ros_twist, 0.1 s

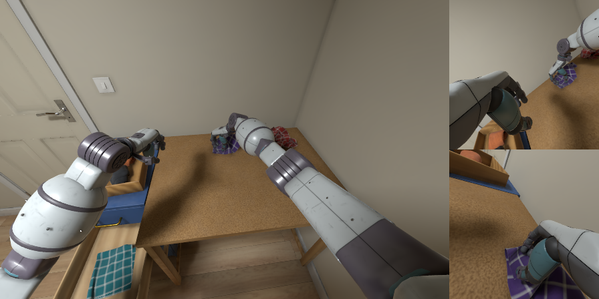R 970 -73 823, 1 1 -100, 74 67 1, 36, tips 21 30 153, 30 86 154, 6 86 155. L 690 194 1051, 34 -6 -94, -92 19 -34, 36, tips 21 -30 153, 30 -86 154, 6 -87 155. Base. Head -7 41. Camera 166 -10 1506, 75 -9 -66, -12 -99 0

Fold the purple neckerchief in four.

right_twist: {linear: {x: 0.000, y: 0.000, z: -0.012}, angular: {x: 0.00, y: 0.00, z: 0.00}}
right_gripper: {position: 0.036}
right_thumb: {thumb_x: 0.000, thumb_y: 0.000, thumb_z: 0.000}
right_index: {index_x: 0.000, index_y: 0.000, index_z: 0.000}
right_middle: {middle_x: 0.000, middle_y: 0.000, middle_z: 0.000}
left_twist: {linear: {x: 0.000, y: 0.000, z: 0.000}, angular: {x: 0.00, y: 0.00, z: 0.00}}
left_gripper: {position: 0.036}
left_thumb: {thumb_x: 0.000, thumb_y: 0.000, thumb_z: 0.000}
left_index: {index_x: 0.000, index_y: 0.000, index_z: 0.000}
left_middle: {middle_x: 0.000, middle_y: 0.000, middle_z: 0.000}
cmd_vel: {linear: {x: 0.000, y: 0.000}, angular: {z: 0.00}}
head: {pan: 0.00, tilt: 0.00}
